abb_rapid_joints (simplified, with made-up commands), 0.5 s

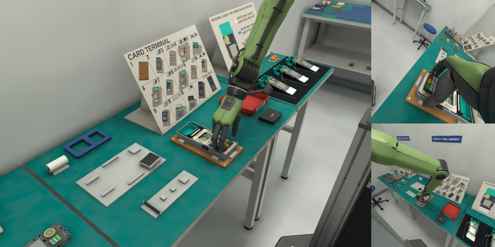R joints -53 49 87 5 48, 159 -440 874, 2 1 -100, 100 2 2, 78, tips 15 0 125, 24 93 126, 6 93 125, -10 40 66. Torso joints 925. Base. Camera 804 -78 1443, -63 -52 -57, -64 77 0
MoveAbsJ [-53.3,48.8,86.6,5.3,48.3], v10, fine, tool0;
g_MoveTo 77.8;
Set_thumb [14.7,0.3,124.5];
Set_index [24.0,92.9,125.6];
Set_middle [6.1,93.3,125.2];
Set_ring [-10.3,40.1,65.7];
Set_torso [925.1];
Set_base [0.0,0.0,0.0];

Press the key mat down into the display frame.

MoveAbsJ [-53.0,48.4,86.2,5.5,47.9], v10, fine, tool0;
g_MoveTo 77.6;
Set_index [24.1,93.1,125.6];
Set_middle [6.1,93.2,125.7];
Set_ring [-10.3,40.2,65.2];
